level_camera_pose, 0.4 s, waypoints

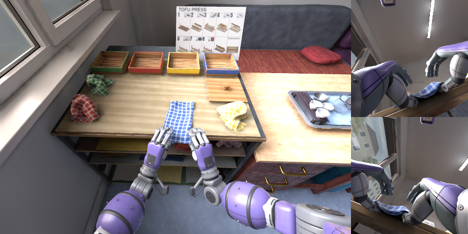R 57 509 329, -40 11 91, 0 -99 12, 34, tips 15 21 124, 21 70 125, 4 71 125, -12 70 121. L -21 510 333, 45 11 89, -1 99 -12, 39, tips 15 -17 124, 21 -70 125, 4 -71 125, -13 -71 122. Base. Head 0 50. Camera 541, 0 77 64, 100 0 0
R514627332460511591500401512034t500500500i500500500m500500500r500500500 L495628333545511589499599488039t500500500i500500500m500500500r500500500 B500500500 E500500

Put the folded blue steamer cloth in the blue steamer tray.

R514627332460511591501401512025t500503500i500501500r499501500 L495628333545511589499599488029t500491500i500506500m500504500r500503500
